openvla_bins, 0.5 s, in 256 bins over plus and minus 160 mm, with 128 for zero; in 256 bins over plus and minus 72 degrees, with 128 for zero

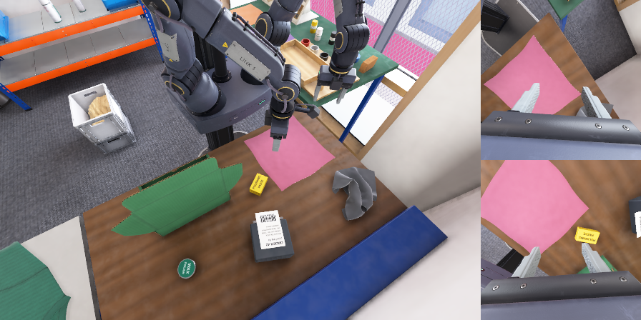R 121 -73 718, 4 51 86, -16 85 -50, 72. L 322 -228 797, 4 51 86, 98 16 -14, 73. Base. Camera 784, -4 -52 -86

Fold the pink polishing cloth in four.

114 157 207 125 99 80 115 116 187 192 131 162 184 117 128 128 128
